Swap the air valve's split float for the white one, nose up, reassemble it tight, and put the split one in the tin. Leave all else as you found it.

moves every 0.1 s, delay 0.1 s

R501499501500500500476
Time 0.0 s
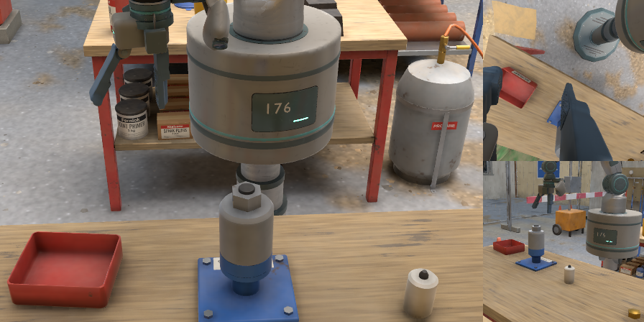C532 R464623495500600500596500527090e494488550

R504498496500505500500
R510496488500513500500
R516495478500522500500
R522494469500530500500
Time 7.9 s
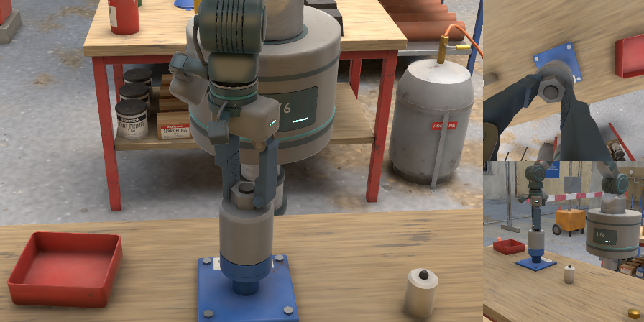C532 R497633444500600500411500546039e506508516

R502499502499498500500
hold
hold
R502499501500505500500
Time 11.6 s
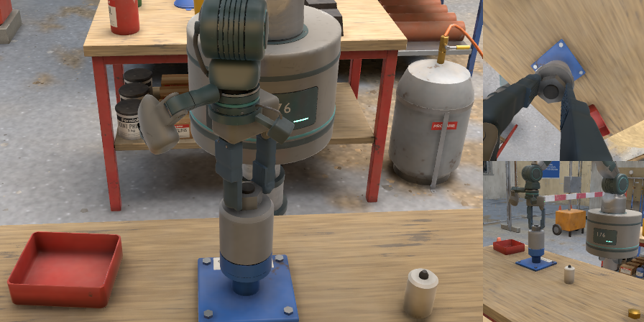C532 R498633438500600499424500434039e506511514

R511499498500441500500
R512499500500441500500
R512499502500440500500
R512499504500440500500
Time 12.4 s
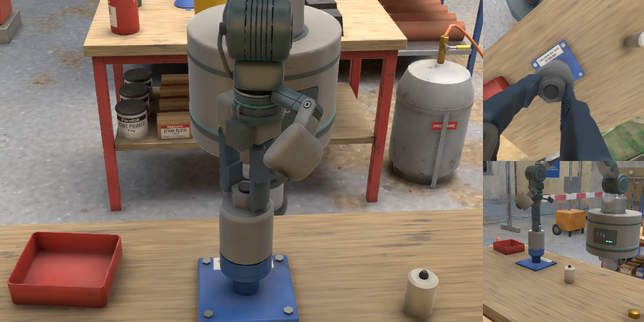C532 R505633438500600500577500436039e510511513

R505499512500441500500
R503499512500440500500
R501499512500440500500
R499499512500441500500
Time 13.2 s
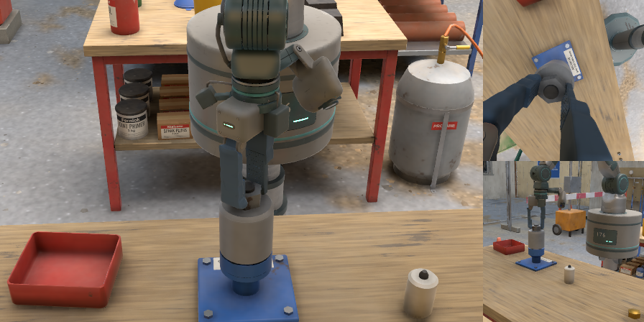C532 R504633446500600499550500586039e509507518

R492498504500440501500
R492499502500441501500
R492499499500441501500
R493499498499440500500
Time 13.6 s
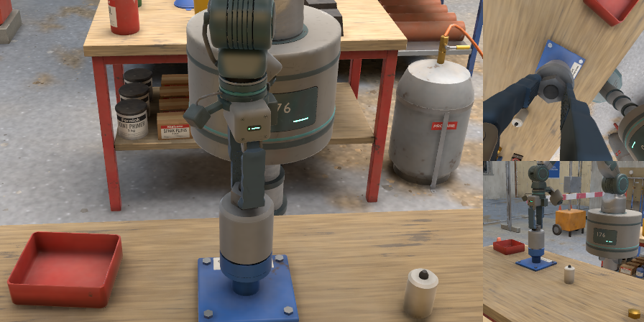C532 R500633446501600500467500594039e507506518

R495499496499440500500
R496499495499444500518
R499499497499464500500
R501499500499486500500
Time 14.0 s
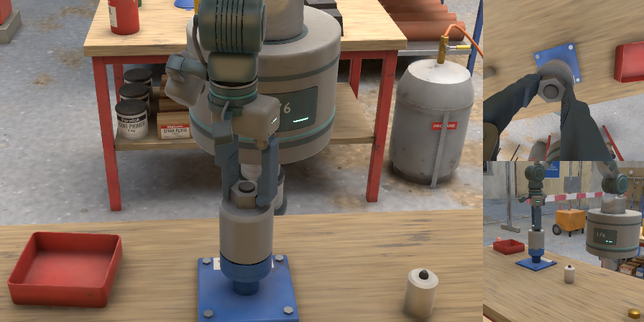C532 R497633444500600501409500540049e506508517

hold
R502498501500503500500
R503498506500524500500
R503498511500546500500
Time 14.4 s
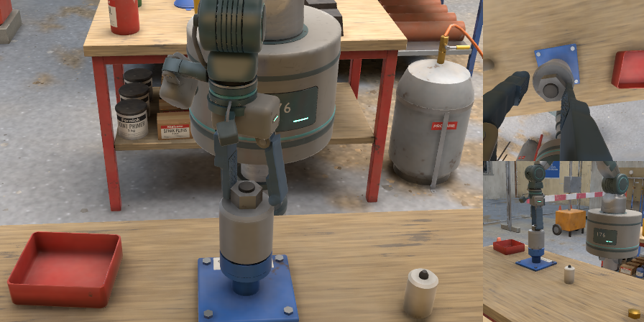C532 R497633444500600500409500541057e506508517

R506498512500556500500
R509498509500558500500
R513498506500559500500
R514498503500559500500
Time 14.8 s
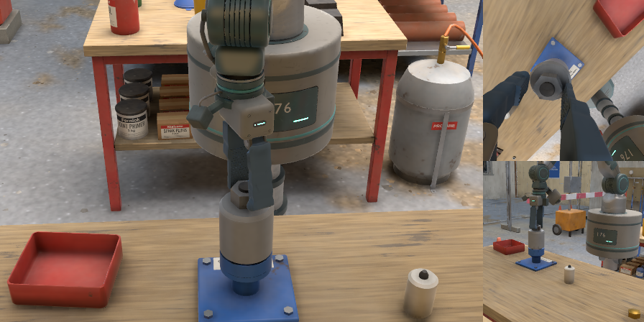C532 R500632448500600500468500595057e507506519

R514499500500559500500
R513499497500559500500
R512499495500559500500
R510499493500558499500
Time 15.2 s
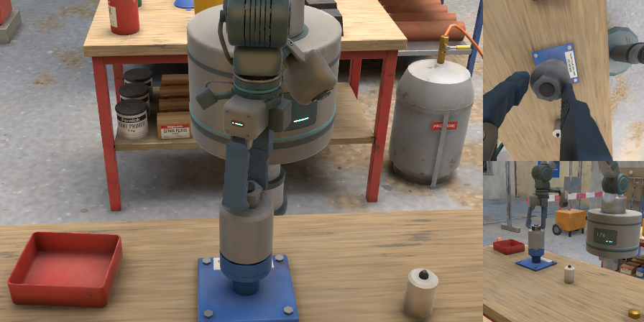C532 R505632447499600500553500585057e510506519

R508499491500558499500
R505498490500559500500
R503498489500559500500
R501499488500559500500
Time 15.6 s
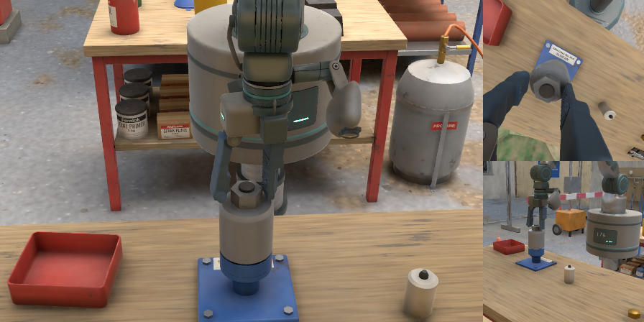C532 R508632443500600500599500514057e511508516

R498499488500558500500
R495499489499558501500
R492499492499559501500
R490498494500559500500
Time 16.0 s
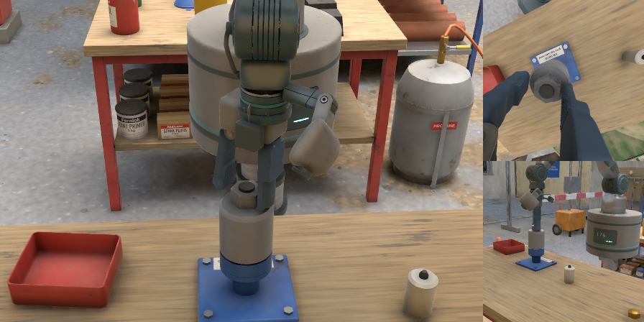C532 R507632437500600500575500433057e511511513

R489498496500559500500
R488499498500558501500
R488499501500558501500
R488499504500559500500
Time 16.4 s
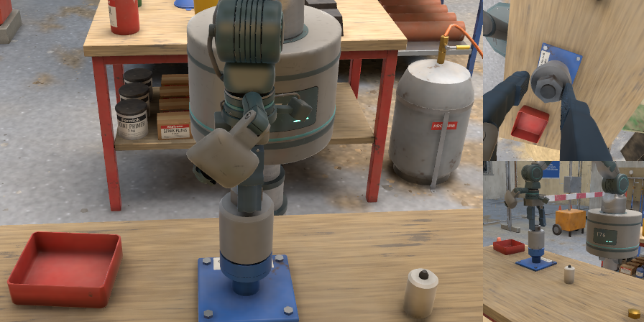C532 R502632435500600501497501400057e508513512

R489498507500559500500
R491498509500554501497
R497499507500534501500
R503499506
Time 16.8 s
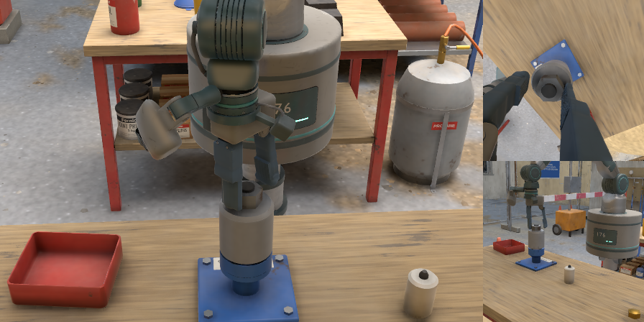C532 R497632438500600500425500433057e506511513

R504499504500502500460
R503498503500500500460
R503498503500499500460
R502498503501499500500
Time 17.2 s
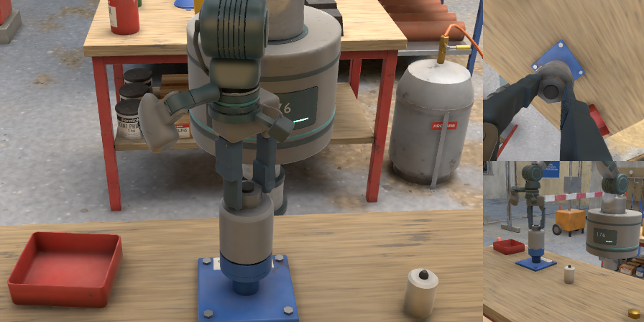C532 R498633438500600499422500437039e506511514

hold
hold
R505498500500475500500
R509499497500451500500
R511499498500441500500
